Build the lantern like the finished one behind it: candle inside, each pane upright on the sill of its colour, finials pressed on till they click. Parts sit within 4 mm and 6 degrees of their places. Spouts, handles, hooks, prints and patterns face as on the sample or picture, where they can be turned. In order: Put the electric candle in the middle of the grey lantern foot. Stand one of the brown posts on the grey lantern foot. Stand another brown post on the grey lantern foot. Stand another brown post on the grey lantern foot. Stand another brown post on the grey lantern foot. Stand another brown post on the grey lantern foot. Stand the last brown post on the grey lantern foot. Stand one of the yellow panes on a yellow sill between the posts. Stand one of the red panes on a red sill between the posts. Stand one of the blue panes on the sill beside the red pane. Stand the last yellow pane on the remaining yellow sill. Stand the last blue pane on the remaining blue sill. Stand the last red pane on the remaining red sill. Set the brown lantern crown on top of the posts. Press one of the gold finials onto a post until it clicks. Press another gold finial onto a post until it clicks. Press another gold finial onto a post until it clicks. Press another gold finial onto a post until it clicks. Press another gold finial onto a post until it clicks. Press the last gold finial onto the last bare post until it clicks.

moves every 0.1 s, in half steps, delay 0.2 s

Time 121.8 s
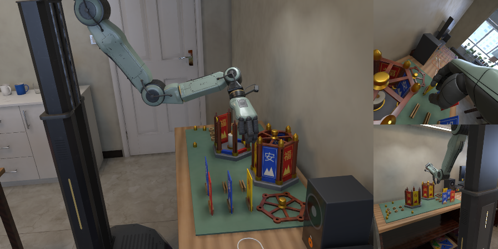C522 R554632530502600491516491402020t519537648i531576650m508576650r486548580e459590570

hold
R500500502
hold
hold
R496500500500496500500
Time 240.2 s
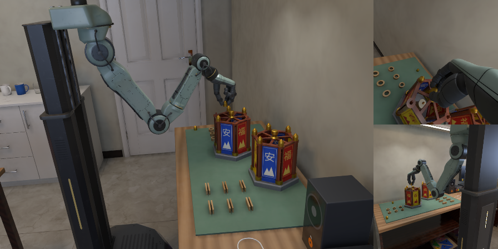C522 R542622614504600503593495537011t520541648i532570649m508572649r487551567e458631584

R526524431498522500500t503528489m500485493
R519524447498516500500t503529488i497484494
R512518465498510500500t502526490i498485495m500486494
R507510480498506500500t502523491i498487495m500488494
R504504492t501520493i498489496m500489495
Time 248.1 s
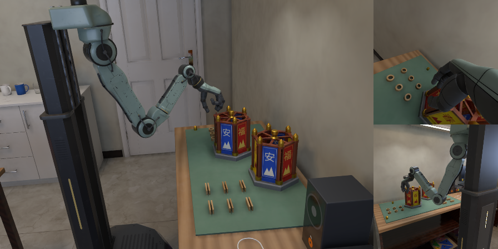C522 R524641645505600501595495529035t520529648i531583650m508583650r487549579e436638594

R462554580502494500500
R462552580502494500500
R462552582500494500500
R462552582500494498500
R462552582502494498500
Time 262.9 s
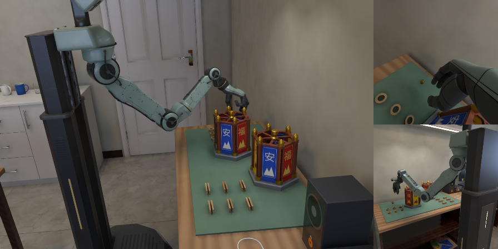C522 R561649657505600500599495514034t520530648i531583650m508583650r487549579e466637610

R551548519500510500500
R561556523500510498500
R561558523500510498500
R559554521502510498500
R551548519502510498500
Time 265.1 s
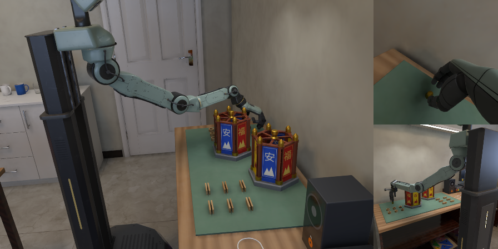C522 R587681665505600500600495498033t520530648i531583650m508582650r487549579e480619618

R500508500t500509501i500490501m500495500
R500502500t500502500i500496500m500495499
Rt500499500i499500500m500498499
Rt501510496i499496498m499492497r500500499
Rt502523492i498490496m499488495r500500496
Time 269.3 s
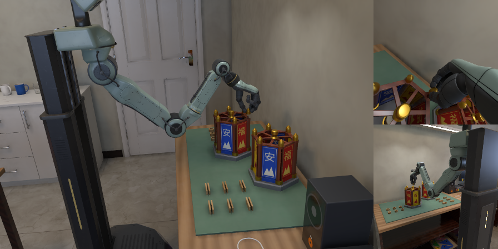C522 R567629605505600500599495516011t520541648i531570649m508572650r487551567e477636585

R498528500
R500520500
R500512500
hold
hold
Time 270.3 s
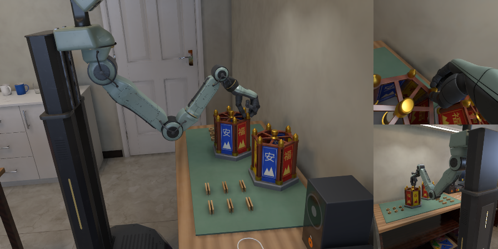C522 R566635604507600499598493516011t520541648i532569649m510572650r487551567e473640585

R500530500
R500532500
R500536500
hold
hold
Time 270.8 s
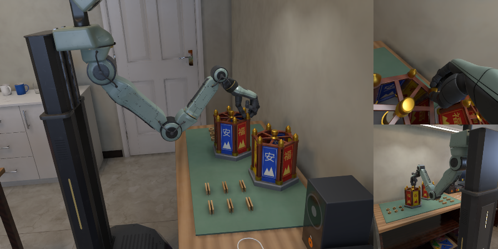C522 R566635604508600500598492516011t520541648i532570649m510572650r487551567e472640585

R502522500
R502508500
R502502500
R500498500
R498494500
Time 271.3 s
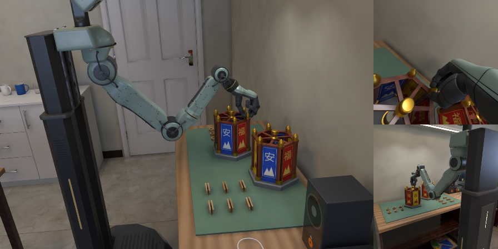C522 R566635604507600499598493516011t520541648i532569649m510572650r487551567e473640585

R498492500
Rt503532486m497482491
hold
hold
hold
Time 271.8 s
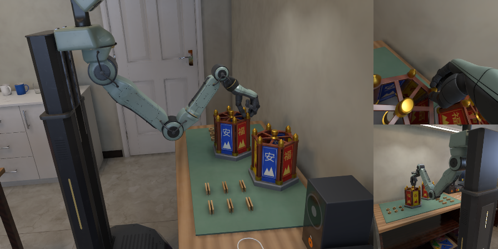C522 R566634604506600499599494516011t520541648i532570649m508572650r487551567e473639585

hold
R500500500
R500502500t502524491i497489496m499487494
R500504500t501508498i499496499m500495499
Rt500499500i501500500m501500500
Ri501500500m500501500
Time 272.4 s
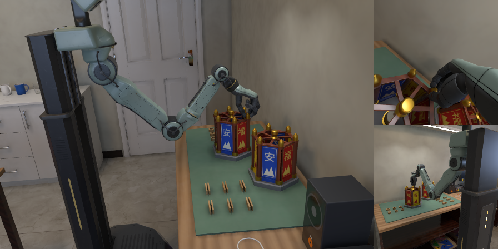C522 R566635604507600499598494516011t520541648i531570649m507572650r487551567e473639585

Rt500500499i500501499
Rt500500499i499501500m500501500
Rt500498500i499503500m500503500
Ri500503500r500499501
R500490500t499494500i500508500m500507499r500498504
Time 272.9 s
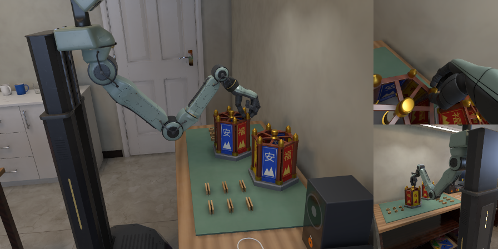C522 R566635604506600499598494516017t520538648i532572649m508575650r487551567e473640585

R500476500t499492501i500510501m500508500r500499506
R500452500t499489501i499511501m500510500r500500508
R498432500t500489500i499511500m500510500r500499507
R500420500t500489500i499510500m500510500r500499506
R500422500i500507500r500499504
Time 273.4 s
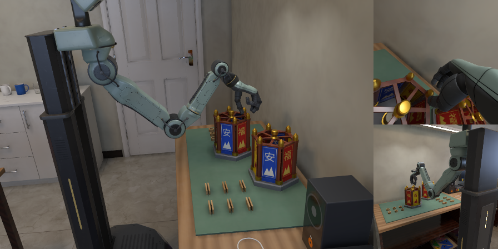C522 R566625604507600499598494516041t519526649i531586650m508587650r487550576e478635586

R500442500
R500464500
R500482500
hold
hold
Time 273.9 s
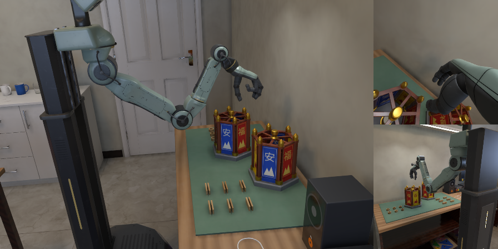C522 R566611604506600499598494516055t519519648i531593650m508593650r487549580e485627587

hold
hold
hold
hold
hold
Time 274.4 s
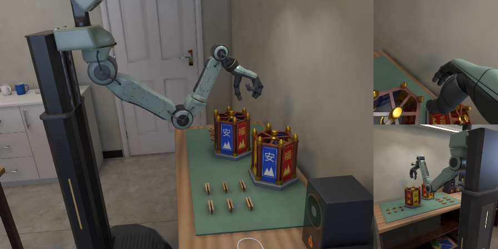C522 R566611604506600499598494516055t519519648i531593650m508593650r487549580e485627587

hold
hold
hold
hold
hold
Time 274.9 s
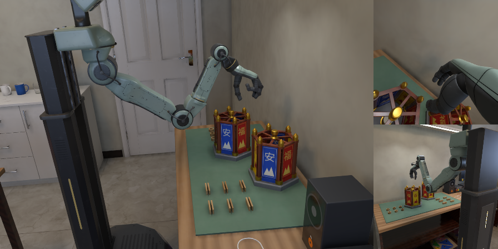C522 R566611604506600499598494516055t519519648i531593650m508593650r487549580e485627587

done
